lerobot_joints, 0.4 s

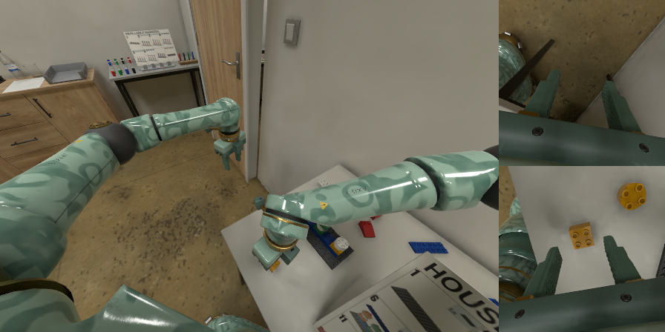R joints 104 5 -114 117 -120 80 31, 325 12 830, 0 0 -100, 86 -51 0, 52. L joints 86 36 -81 77 111 -106 -36, 588 236 853, 1 0 -100, 94 -34 1, 52. Torso joints 264. Base. Camera 174 27 1301, 66 23 -71, 32 -95 0
{"right_j1.pos": 104.5, "right_j2.pos": 5.2, "right_j3.pos": -113.6, "right_j4.pos": 117.1, "right_j5.pos": -120.4, "right_j6.pos": 80.2, "right_j7.pos": 30.6, "right_grip.pos": 47, "left_j1.pos": 85.8, "left_j2.pos": 35.9, "left_j3.pos": -80.5, "left_j4.pos": 77.2, "left_j5.pos": 111.4, "left_j6.pos": -105.8, "left_j7.pos": -36.1, "left_grip.pos": 47, "t1.pos": 264.3, "forward.pos": 0.0, "left.pos": 0.0, "turn_left.pos": 0.0}

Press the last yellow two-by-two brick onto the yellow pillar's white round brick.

{"right_j1.pos": 101.7, "right_j2.pos": 3.9, "right_j3.pos": -116.0, "right_j4.pos": 115.5, "right_j5.pos": -123.5, "right_j6.pos": 78.4, "right_j7.pos": 31.6, "right_grip.pos": 47, "left_j1.pos": 85.8, "left_j2.pos": 35.9, "left_j3.pos": -80.5, "left_j4.pos": 77.2, "left_j5.pos": 111.4, "left_j6.pos": -105.7, "left_j7.pos": -36.1, "left_grip.pos": 47, "t1.pos": 264.3, "forward.pos": 0.0, "left.pos": 0.1, "turn_left.pos": 0.0}
